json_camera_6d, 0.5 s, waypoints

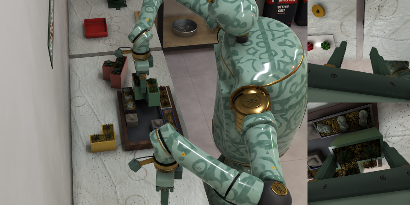R -48 -79 1716, -1 75 66, -15 -66 74, 90. L 32 254 1253, 0 75 66, 6 -66 75, 51. Base. Camera 1191, 0 -75 -66
{"right": {"position": [-0.048, -0.079, 1.716], "rotation": [-0.988, 0.098, -0.119, -0.154, -0.655, 0.740], "gripper": 0.090}, "left": {"position": [0.032, 0.254, 1.253], "rotation": [-0.998, -0.040, 0.043, 0.059, -0.658, 0.751], "gripper": 0.051}, "base": [0.000, 0.000, 0.000]}

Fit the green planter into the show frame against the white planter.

{"right": {"position": [-0.045, -0.073, 1.722], "rotation": [-0.988, 0.104, -0.114, -0.154, -0.648, 0.746], "gripper": 0.076}, "left": {"position": [0.032, 0.254, 1.253], "rotation": [-0.998, -0.041, 0.043, 0.059, -0.658, 0.751], "gripper": 0.051}, "base": [0.000, 0.000, 0.000]}
